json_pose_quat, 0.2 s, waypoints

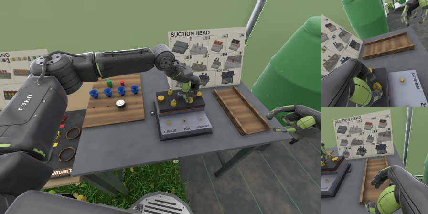R 445 -351 104, -4 72 -70, 100 8 2, 37, tips 15 21 124, 23 73 125, 7 73 125, -10 40 66, -21 39 59. L 511 -43 111, -19 -17 -97, -67 74 0, 6, tips 16 -31 124, 16 -59 126, 6 -45 62, -10 -43 56, -22 -42 51. Base. Head 10 49. Camera 99 12 509, 65 12 -75, 18 -98 0
{"right": {"position": [0.445, -0.351, 0.104], "rotation": [0.279, -0.621, -0.680, -0.271], "gripper": 0.037, "thumb": [0.015, 0.021, 0.124], "index": [0.023, 0.073, 0.125], "middle": [0.007, 0.073, 0.125], "ring": [-0.010, 0.040, 0.066], "little": [-0.021, 0.039, 0.059]}, "left": {"position": [0.511, -0.043, 0.111], "rotation": [0.120, 0.357, -0.925, 0.044], "gripper": 0.006, "thumb": [0.016, -0.031, 0.124], "index": [0.016, -0.059, 0.126], "middle": [0.006, -0.045, 0.062], "ring": [-0.010, -0.043, 0.056], "little": [-0.022, -0.042, 0.051]}, "base": [0.000, 0.000, 0.000], "head": [0.180, 0.853]}

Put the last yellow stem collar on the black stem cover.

{"right": {"little": [-0.022, 0.039, 0.059]}, "left": {"position": [0.511, -0.043, 0.106], "gripper": 0.000, "thumb": [0.016, -0.048, 0.119], "index": [0.018, -0.044, 0.120], "middle": [0.006, -0.045, 0.063]}}
